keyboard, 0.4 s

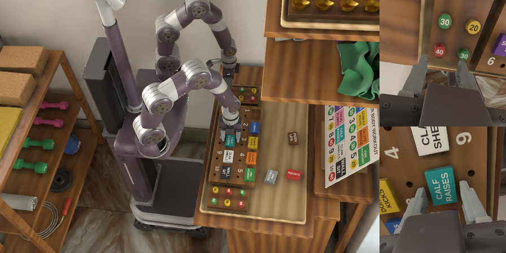R 16 1619 1083, -2 100 -8, -98 -1 17, 54. L 28 1570 1364, -1 100 -1, -17 -1 -99, 47. Base. Camera 2443, -8 81 58, 99 10 0

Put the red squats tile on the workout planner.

R> d7 r15 s5 q2
